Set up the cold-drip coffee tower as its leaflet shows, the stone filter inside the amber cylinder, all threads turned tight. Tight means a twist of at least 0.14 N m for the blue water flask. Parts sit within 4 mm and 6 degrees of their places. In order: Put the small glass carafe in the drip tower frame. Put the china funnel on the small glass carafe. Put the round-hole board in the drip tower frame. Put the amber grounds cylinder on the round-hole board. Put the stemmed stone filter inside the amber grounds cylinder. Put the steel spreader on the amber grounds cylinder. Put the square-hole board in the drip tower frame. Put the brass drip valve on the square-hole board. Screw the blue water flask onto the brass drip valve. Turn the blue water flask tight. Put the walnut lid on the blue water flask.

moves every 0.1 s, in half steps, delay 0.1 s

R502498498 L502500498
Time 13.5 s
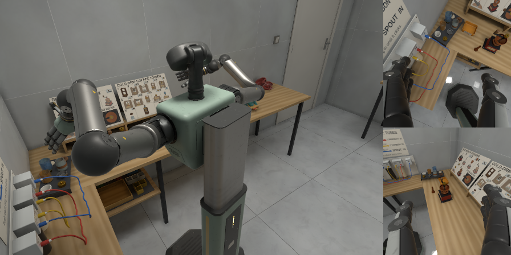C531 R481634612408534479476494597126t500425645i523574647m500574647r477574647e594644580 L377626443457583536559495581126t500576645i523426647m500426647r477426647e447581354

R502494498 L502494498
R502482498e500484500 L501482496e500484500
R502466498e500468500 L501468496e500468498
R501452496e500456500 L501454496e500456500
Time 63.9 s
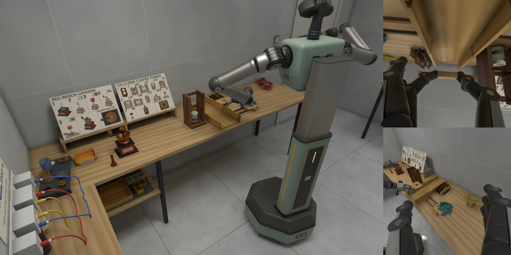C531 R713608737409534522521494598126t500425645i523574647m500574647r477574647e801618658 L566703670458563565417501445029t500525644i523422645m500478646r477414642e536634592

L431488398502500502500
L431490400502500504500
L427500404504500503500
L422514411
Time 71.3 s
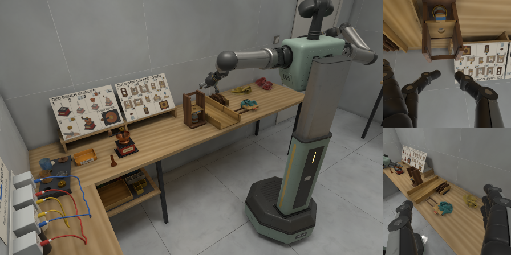C531 R713608737409534522521494598126t500425645i523574647m500574647r477574647e801618658 L517656647451565558418487445024t500522645i523399631m500481647r477401632e542582535

L503412492521504489500t500486495i500502501m500521491r500500499e551490443
L503436494517504494500t500499500i500498498m500501500r500497497e539500459
L501462496514502496500t500501501i500496497m500494502e525498477
L500486498i500497498e509498493
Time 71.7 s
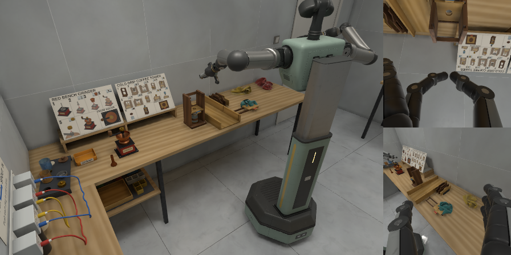C531 R713608737409534522521494598126t500425645i523574647m500574647r477574647e801618658 L518639645456559568416499446005t500515643i523402633m500492643r477400631e553579523

L498496498i500497497m500494502
hold
Li500498498
Li500496497
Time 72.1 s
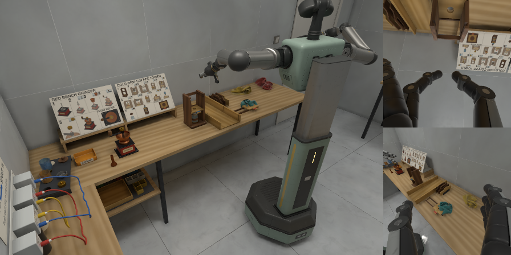C531 R713608737409534522521494598126t500425645i523574647m500574647r477574647e801618658 L518638646457559569416501446017t500518644i523400632m500483647r477398629e554579522

hold
Li500498498 B500502500
B500507501
B499512502
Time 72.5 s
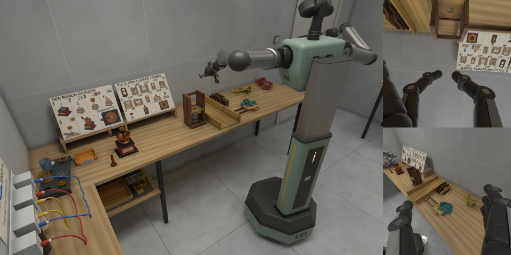C531 R713608737409534522521494598126t500425645i523574647m500574647r477574647e801618658 L517638645457558569416500446017t500518644i523397629m500483647r477398629e554579522

B499518503
B499523504
B498529505
B498533505
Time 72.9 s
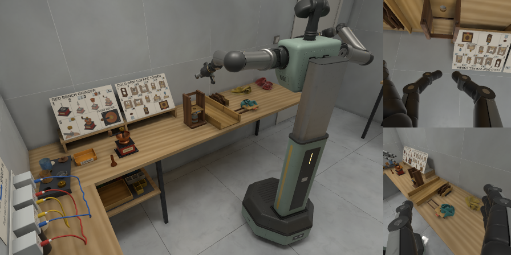C531 R703608734408534521520494598126t500425645i523574647m500574647r477574647e793618656 L509638640456558568416500445017t500518644i523397629m500483647r477398629e548579518

B498537506
B497541507
B497546507
B497549507
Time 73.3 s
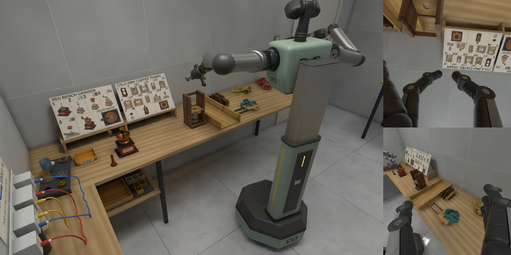C531 R685608728408534519518494598126t500425645i523574647m500574647r477574647e777618652 L492638631455558567417500444017t500518644i523397629m500483647r477398629e534579510

B497554509
B496558510
B496561510
B496564510
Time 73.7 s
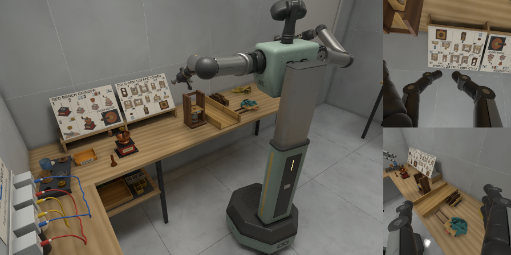C531 R659608719408534517516494599126t500425645i523574647m500574647r477574647e754618646 L469638617453558566419500442017t500518644i523397629m500483647r477398629e515579497

B496566510
B496569511
B495571512
B495572512
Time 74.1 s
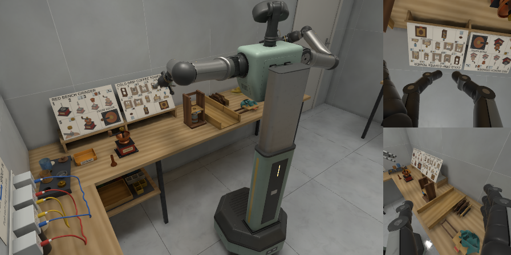C531 R628608707407534514512494599126t500425645i523574647m500574647r477574647e726618637 L441638599451558564421500439017t500518644i523397629m500483647r477398629e492579481

B495572511
B495573512
B495575512
B495574512
